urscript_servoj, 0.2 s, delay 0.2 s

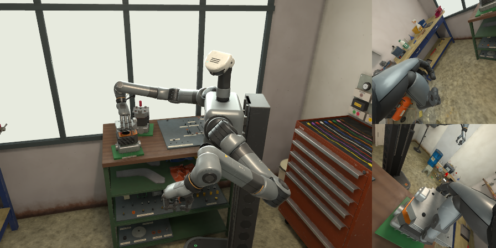R joints 59 52 -34 59 103 -106 -94, 612 -319 195, 2 1 -100, -40 92 0, 96, tips 17 -14 121, 30 112 119, 6 111 123, -18 111 119. L joints -48 37 77 138 98 -92 -20, 221 510 284, 0 0 -100, -98 19 0, 10, tips 18 -28 107, 26 -65 109, 6 -44 75, -13 -40 67. Torso joints 727. Camera 156 1247 957, 5 -90 -43, -100 -6 2
servoj([1.0216, 0.9049, -0.5961, 1.0378, 1.8061, -1.8489, -1.6421]) # right
rq_move(0) # right
set_thumb([0.017, -0.014, 0.121]) # right
set_index([0.030, 0.112, 0.119]) # right
set_middle([0.006, 0.111, 0.123]) # right
set_ring([-0.018, 0.111, 0.119]) # right
servoj([-0.8307, 0.6449, 1.3510, 2.4168, 1.7164, -1.6110, -0.3411]) # left
rq_move(228) # left
set_thumb([0.018, -0.028, 0.107]) # left
set_index([0.026, -0.065, 0.109]) # left
set_middle([0.006, -0.044, 0.075]) # left
set_ring([-0.013, -0.040, 0.067]) # left
set_torso([0.727])

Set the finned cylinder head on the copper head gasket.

servoj([1.0146, 0.9137, -0.5901, 1.0522, 1.8087, -1.8489, -1.6392]) # right
rq_move(4) # right
set_thumb([0.015, 0.007, 0.124]) # right
set_index([0.031, 0.093, 0.124]) # right
set_middle([0.006, 0.097, 0.125]) # right
set_ring([-0.018, 0.102, 0.122]) # right
servoj([-0.8311, 0.6423, 1.3523, 2.4163, 1.7175, -1.6118, -0.3439]) # left
set_thumb([0.018, -0.028, 0.108]) # left
set_index([0.025, -0.065, 0.109]) # left
set_middle([0.006, -0.044, 0.074]) # left
